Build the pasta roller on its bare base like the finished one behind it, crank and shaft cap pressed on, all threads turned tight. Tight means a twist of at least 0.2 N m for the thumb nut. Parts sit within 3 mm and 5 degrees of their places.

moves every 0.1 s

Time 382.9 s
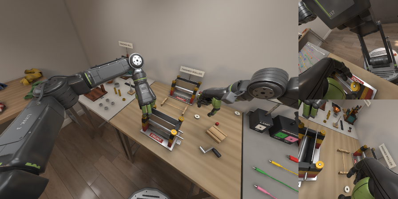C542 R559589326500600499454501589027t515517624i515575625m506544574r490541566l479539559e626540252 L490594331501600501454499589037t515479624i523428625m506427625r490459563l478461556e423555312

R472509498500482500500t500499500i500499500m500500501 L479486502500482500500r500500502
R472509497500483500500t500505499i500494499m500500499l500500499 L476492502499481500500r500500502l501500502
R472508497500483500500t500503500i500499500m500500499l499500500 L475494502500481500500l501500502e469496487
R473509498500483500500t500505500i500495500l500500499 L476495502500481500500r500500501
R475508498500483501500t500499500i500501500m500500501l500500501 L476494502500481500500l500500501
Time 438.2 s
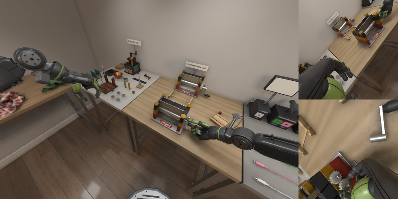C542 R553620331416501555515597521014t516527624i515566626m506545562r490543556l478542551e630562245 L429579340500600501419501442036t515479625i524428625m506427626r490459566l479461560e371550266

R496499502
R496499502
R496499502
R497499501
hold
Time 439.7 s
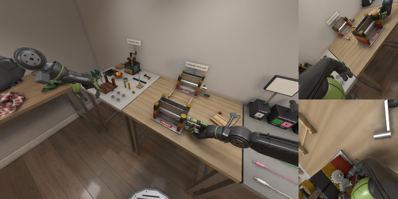C542 R550620332416501555515597521023t516520624i515574625m506543567r490542558l478541553e630563247 L429579340500600501419501442036t515479625i524428625m506427626r490459566l479461560e371550266

Ri500501499m500499507r500498506l501499505
Ri500499500m500500505r500500504l500499504
Rm500501504r500500504l500500503
Rl500500502
Rr500500502
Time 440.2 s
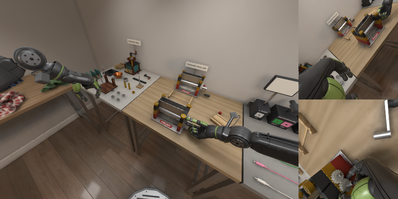C542 R550620332416501555515597521023t515520624i515574625m506544573r490540565l478540558e630563247 L429579340500600501419501442036t515479625i524428625m506427626r490459566l479461560e371550266

R504499496m500500501
R514499489r500500501l500500501
R525498485499500498500l501499501
R533496486498500496500t500505500i500495500m500500499r500500499
R533494492496498492500t500500501i499500500m499500500r500500501
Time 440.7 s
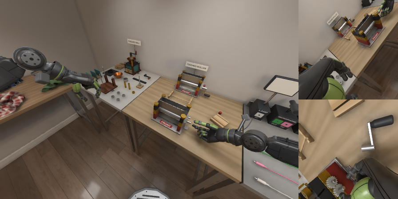C542 R562619327417507555519596518020t515523624i515571625m506544574r490540565l479539559e632560238 L429579340500600501419501442036t515479625i524428625m506427626r490459566l479461560e371550266

R527491505494497487500t500504500i500496500m500500499r500500499
R522489515492497484500t500501500i500498500m500500501r500500501
R520489520492498483500t500504499i500496499
R521490519492498483500t500501500i500499500
R521492517492498482500t500503500i500497500m500500499r500500499
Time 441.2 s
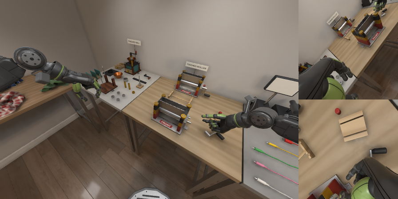C542 R575616335421539547547588506016t515525624i515569625m506543574r490540566l479539559e631557241 L429579340500600501419501442036t515479625i524428625m506427626r490459566l479461560e371550266

R522494516492498482500t500507499i500493499m500500497r500500497l500501498
R522497516492498483500t500499500i500501500m500500501r499500500l500500501
R522500516492498483500m500500501r500500501l500500501
R523502516492498483500m500500502
R523503516491498483500
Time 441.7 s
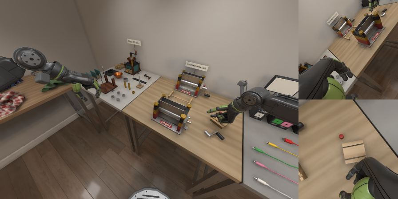C542 R588617344437569535573568496017t515525624i516569625m506543574r490540566l479539560e627553255 L429579340500600501419501442036t515479625i524428625m506427626r490459566l479461560e371550265

R523503516491498483500
R523504515492498482500
R523505515492498482500
R522505515492497483500
R522504515492497483500e480495529
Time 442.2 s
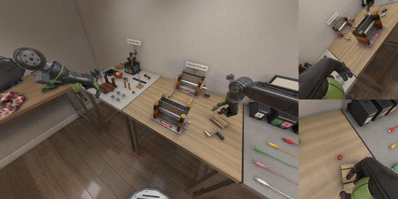C542 R602621352462591519591540492017t515524624i515570625m506543574r490540566l479539560e619551271 L429579340500600501419501442036t515479625i524428625m506427626r490459566l479461560e371550265

R523505515492498483500e478496529
R523505516492498483500
R522506515492498483500
R521505514493498483500
R519505512494498485500
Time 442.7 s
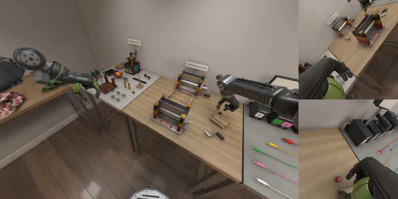C542 R615624360492600503599509492017t515524624i515570625m506543574r490540566l479539560e606551285 L429579340500600501419501442036t515479625i524428625m506427626r490459566l479461560e371550265

R514503508495499489500
R508502505497499493500
R504500501
hold
hold
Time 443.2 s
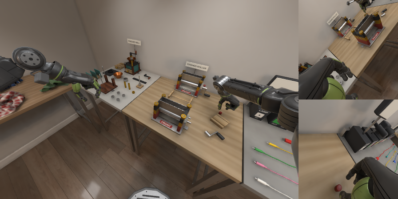C542 R619625362500600499600500493017t515524624i515570625m506543574r490540566l479539560e601553290 L429579339500600501419501442036t515479625i524428625m506427626r490459566l479461560e371550265

R500499499
R500502499
R500510499
R500515499
R500515499
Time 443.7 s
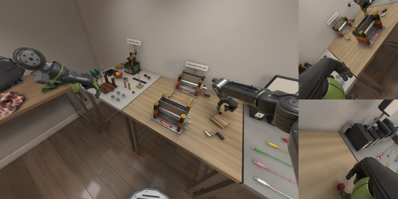C542 R619630362500600499600500493017t515524624i515570625m506543574r490540566l479539560e600556291 L429579339500600501419501442036t515479625i524428625m506427626r490459566l479461560e371550265

R500514499t500505500i500496500
R500512499
R500508498
Rt500504500i500496500
Ri500496500
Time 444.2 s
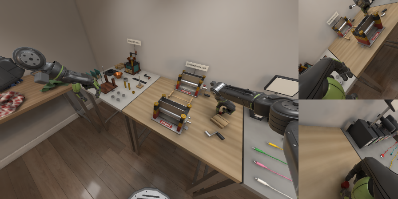C542 R619635362500600499600500493009t515530624i516565625m506543574r490540566l479539560e599559291 L429579339500600501419501442036t515479625i524428625m506427626r490459566l479461560e371550265

R501499499t500503500i500496500
Rt500503500i500496500
R500499499t500504500i500496500
Rt500502499i500498499
Rt500506498i501494498m500500498r500500498l500500498
Rt501510496i502490496m500500497r500500497
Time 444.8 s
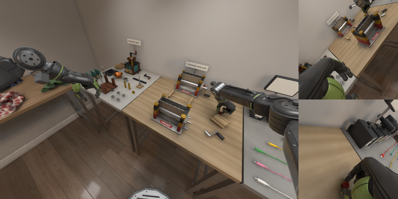C542 R619635362500600499600500493005t515532624i516562625m506543574r490540566l479539559e599559291 L429579339500600501419501442036t515479625i524428625m506427626r490459566l479461560e371550265

R500495499l501500497
R500486500501500501500i501490497m500500497r500500497l501501497e501491500
R501478500502501504500m500500497r500500497e506486496
R502475498504502510500m500500497l500500498e513486489
R501475496507502514500m500500497r500500497l500500498
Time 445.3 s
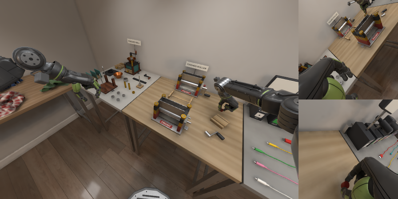C542 R619627362493600503599507492004t516533623i515561625m507544569r491540561l479540555e603554289 L429579339500600501419501442036t515479625i524428625m506427626r490459566l479461560e371550265

R497478494508502516500
R491482491508502516500m500500497r500500497l500501498
R484490487508502517500
R479496485509503517500m500500497r499501498l500501498
R477499484509503517500
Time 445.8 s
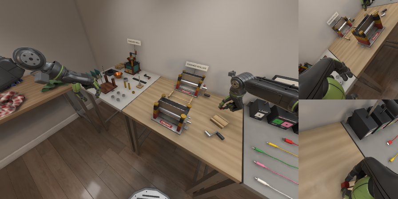C542 R611619358464591519592538491004t516533623i515561625m507544565r490540558l479540552e616551275 L429579340500600501419501442036t515479625i524428625m506427626r490459566l479461560e371550265

R476500483508502517500
R477500483508502517500m500501498r500501499l500501499e516502475
R476501483508502517500e515504474
R476501483508502517500e514507473
R476501483508502516500r500502499
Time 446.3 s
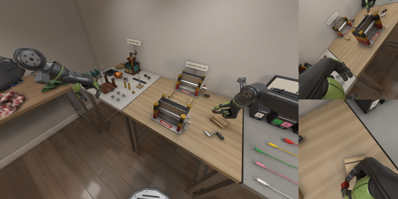C542 R597620350439571534575566495005t516533623i515561625m507545563r490542556l478542551e625554261 L429580340500600501419501442036t515479625i524428625m506427626r490459566l479461560e371550265

R476501483508502516500
R475501483508502517500
R475501484508503517500
R475501484508503517500
R475502483509502517500
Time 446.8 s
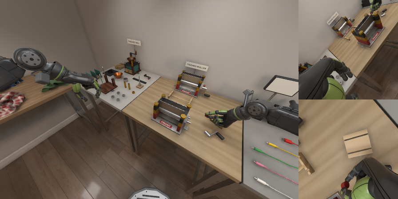C542 R582620342423543547550586504005t516533623i515561625m507545563r490543556l478542551e630558248 L429580340500600501419501442036t515479625i524428625m506427626r490459566l479461560e371550265

R475502483509502516500
R475501484508502516500
R474501484508502517500
R475502485508502516500
R477501489507501513500
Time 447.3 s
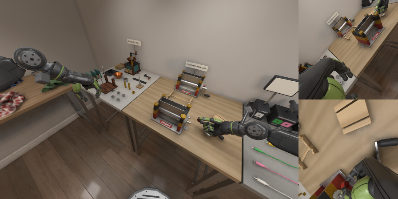C542 R568620334417510555522596517005t516533623i515561625m507545563r490543556l478542551e631561240 L429580340500600501419501442036t515479625i524428625m506427626r490459566l479461560e371550266

R480500496504501508500
R486500501502500504500
R493499501
hold
hold
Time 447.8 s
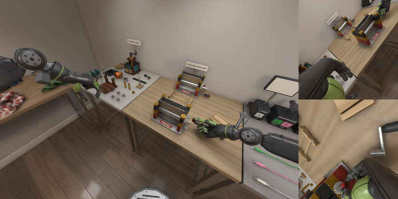C542 R562620333417501556515597521005t516533623i515561625m507545563r490543556l478542551e631563241 L429580340500600501419501442036t515479625i524428625m506427626r490459566l479461560e371550266

hold
R499499500
R497499501500501500500
R496500502
R495500502
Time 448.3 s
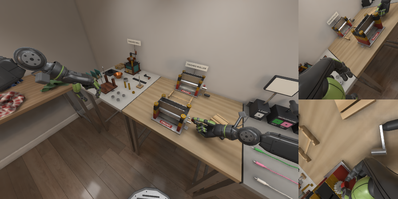C542 R561620334418501557515597520005t516533623i515561625m507545563r490543556l478542551e631563242 L429580340500600501419501442036t515479625i524428625m506427626r490459566l479461560e371550266

R496499502
R496498502
R496499502
R496499502e499496507
R496499501
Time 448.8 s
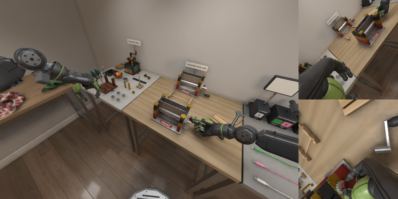C542 R558620336418501557515597520005t516533623i515561625m507545563r490543556l478542551e630562245 L429580340500600501419501442036t515479625i524428625m506427626r490459566l479461560e371550266

hold
Rt500509498i502489497
hold
hold
Rt500505499i500494498
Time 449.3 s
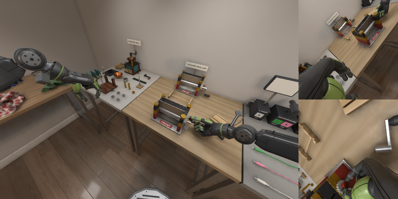C542 R558620336418501557515597520005t515533624i516561625m507545563r490543556l478542551e630562246 L429580340500600501419501442036t515479625i524428625m506427626r490459566l479461560e371550265

Rt501501500i500499500
Rt501498500i500502500
Rt501497500i500504500
hold
R500499500
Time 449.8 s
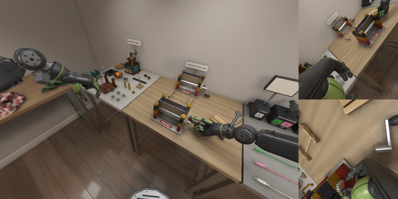C542 R558620336418501557515597520010t516530624i515565625m507545563r490543556l478542551e630562246 L429580340500600501419501442036t515479625i524428625m506427626r490459566l479461560e371550266

Rt500498500i500502500m500499505r500498504l500498504
Rm500499506l500499503
Rt499498500m500501507r500498507l501498506
Rm500500505r500500504
Rm499501504r500500504l500500503
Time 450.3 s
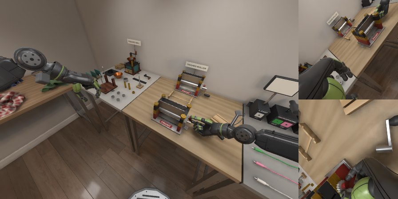C542 R558620336418501557515597520013t515527624i516567625m507544571r490541563l479539557e630562246 L429580340500600501419501442036t515479625i524428625m506427626r490459566l479461560e371550266

Rt500499500l500500502
R502499497i499500500m500500502r500500502l500500502
R506499494
R508499492501500500500r500499501
R508499492m500500501r500499501
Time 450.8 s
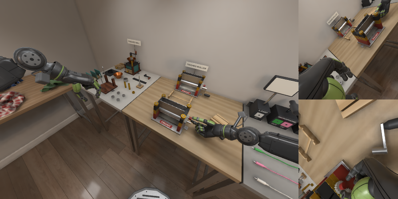C542 R561620334418500557515597521014t515527624i515567625m507544573r490541565l478539559e631562243 L429580340500600501419501442036t515479625i524428625m506427626r490459566l479461560e371550266

R507500494
Rr500500501
R501499499m500500501
hold
Rt500504500i501495500
hold
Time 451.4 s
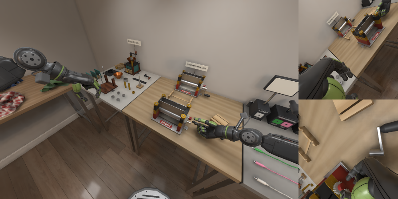C542 R562620333418500557515597521012t515527624i515566625m507544574r490540566l478539559e631562241 L429580340500600501419501442036t515479625i524428625m506427626r490459566l479461560e371550266

Ri501495500
Rt500503500i500495500
Rt500503500i500495500
Rt500503500i500495500
Rt500503500
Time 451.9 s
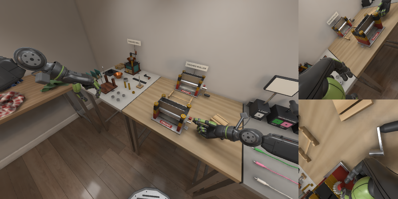C542 R562620333418500557515597521003t515533624i516558626m507544574r490540566l478539559e631562241 L429580340500600501419501442036t515479625i524428625m506427626r490459566l479461560e371550266

Rt500503500
Rt500503500
Rt500501500i501497499
Rt500505499i501493498m500500498r500500498l501500499
Rt500501500i500499500m499500500r499500500l501500500
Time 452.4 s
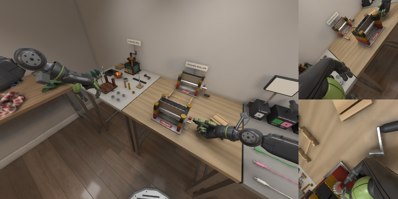C542 R562620333418500557515597521000t515537624i517553625m507544574r490540566l479539559e631562241 L429580340500600501419501442036t515479625i524428625m506427626r490459566l479461560e371550266

Rt500504499i500497499m500500499r500500499
Rt499500501i499504501m500500501r500500501
hold
Rt500499501
hold
R499499499
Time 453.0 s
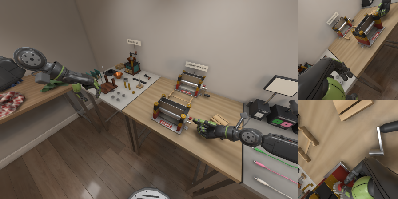C542 R562620333418500557515597521000t515538625i516556625m506544574r490540566l479539559e631562241 L429580340500600501419501442036t515479625i524428625m506427626r490459566l479461560e371550266

R498500500
R496500502
R496499502
R496499502
R496499502
